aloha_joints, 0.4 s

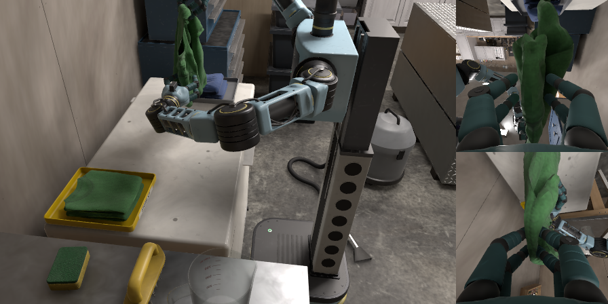R joints 137 36 -96 94 -55 67 83, 471 -12 451, 37 54 -76, -91 39 -16, 0, tips 18 -5 132, 19 10 132, -19 9 132, -19 -7 132. L joints 92 53 -110 95 15 57 -24, 470 48 242, -10 -99 4, 99 -10 0, 42, tips 19 29 131, 19 -29 131, -19 -30 131, -19 29 131. Torso joints 696. Base. Camera 193 1132 764, 10 -80 -59, -99 -13 1
[1.603, 0.928, -1.917, 1.663, 0.257, 0.990, -0.413, 0.37, 0.019, 0.029, 0.131, 0.019, -0.029, 0.131, -0.019, -0.030, 0.131, -0.019, 0.029, 0.131, 2.388, 0.624, -1.679, 1.635, -0.953, 1.175, 1.444, 0.00, 0.018, -0.005, 0.132, 0.019, 0.010, 0.132, -0.019, 0.009, 0.132, -0.019, -0.007, 0.132, 0.696, 0.000, 0.000, 0.000]

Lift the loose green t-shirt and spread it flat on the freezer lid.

[1.601, 0.928, -1.917, 1.662, 0.258, 0.989, -0.414, 0.30, 0.019, 0.025, 0.131, 0.019, -0.024, 0.131, -0.019, -0.025, 0.131, -0.019, 0.024, 0.131, 2.387, 0.625, -1.679, 1.635, -0.953, 1.175, 1.444, 0.00, 0.018, 0.025, 0.110, 0.019, -0.033, 0.099, -0.019, -0.033, 0.098, -0.019, 0.034, 0.098, 0.696, 0.000, 0.000, 0.000]
